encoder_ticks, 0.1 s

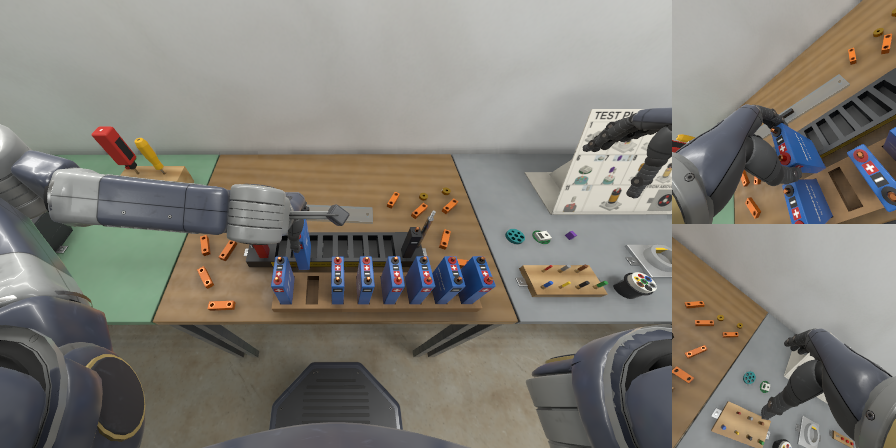R joints 90 92 -64 85 92 -79 -4, 451 -497 323, 0 -1 -100, 100 1 0, 96, tips 15 -12 123, 21 106 124, 4 106 125, -13 107 122, -28 104 102. L joints 34 96 -97 125 53 -83 96, 411 81 176, 0 0 -100, -100 0 0, 64, tips 15 -7 125, 24 -87 125, 6 -87 125, -10 -42 56, -22 -41 51. Torso joints 580. Base. Head 0 54. Camera 107 -2 631, 58 0 -81, 0 -100 0
3069,3093,1317,3018,3097,1153,1997,96,15,-12,123,21,106,124,4,106,125,-13,107,122,-28,104,102,2437,3135,942,3467,2653,1108,3137,64,15,-7,125,24,-87,125,6,-87,125,-10,-42,56,-22,-41,51,580,0,0,2048,2047,2667

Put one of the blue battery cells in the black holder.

3072,3092,1317,3020,3097,1153,1997,96,15,-12,123,21,106,124,4,106,125,-13,107,122,-28,104,102,2538,3138,933,3433,2654,1196,3033,49,17,-37,120,23,-71,124,6,-72,123,-11,-42,56,-22,-42,51,581,0,0,2048,2047,2667
